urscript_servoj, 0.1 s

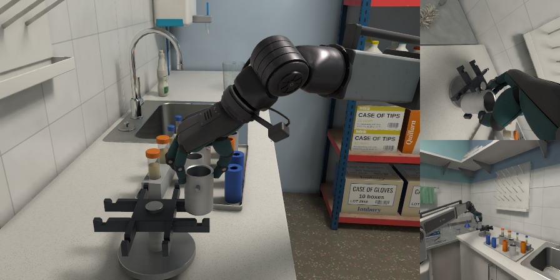R joints -27 99 151 -29 -68 13, 722 252 180, 7 -35 -93, 98 18 1, 45, tips 16 18 122, 24 77 123, 7 77 123, -8 29 64, -17 31 57. Torso joints 680. Base. Camera 691 819 465, 2 -93 -37, -100 -2 0
servoj([-0.4785, 1.7334, 0.151, -0.5038, -1.1930, 0.2345])
rq_move(132)
set_thumb([0.016, 0.018, 0.122])
set_index([0.024, 0.077, 0.123])
set_middle([0.007, 0.077, 0.123])
set_ring([-0.008, 0.029, 0.064])
set_little([-0.017, 0.031, 0.057])
set_torso([0.680])
set_base([0.000, 0.000, 0.0000])

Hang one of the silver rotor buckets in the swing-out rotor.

servoj([-0.4787, 1.7076, 0.147, -0.5086, -1.1688, 0.2394])
rq_move(173)
set_thumb([0.018, 0.040, 0.116])
set_index([0.023, 0.068, 0.122])
set_middle([0.006, 0.063, 0.119])
set_ring([-0.008, 0.029, 0.063])
set_base([0.000, 0.000, -0.0002])
